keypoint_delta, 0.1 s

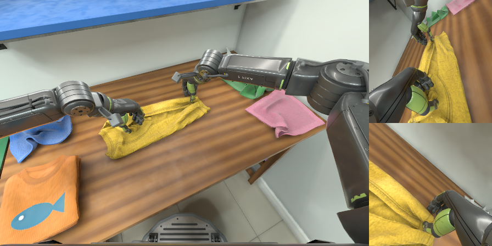R 21 452 500, 1 100 -3, -42 3 91, 28, tips 15 25 125, 21 68 126, 4 69 125, -13 69 122, -28 71 109. L -179 447 341, -1 100 -2, -57 -3 -82, 32, tips 14 -23 124, 21 -70 125, 4 -70 125, -12 -71 121, -28 -74 109. Base. Head 0 52. Camera 488, 0 78 62, 100 0 0

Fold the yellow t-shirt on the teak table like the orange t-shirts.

R500506500502500496498500504t500500500i500500500m500500500r500500500l500500500 L500507500498500496503500504t500500500i500500500m500500500r500500500l500500500 B500500500 E501500
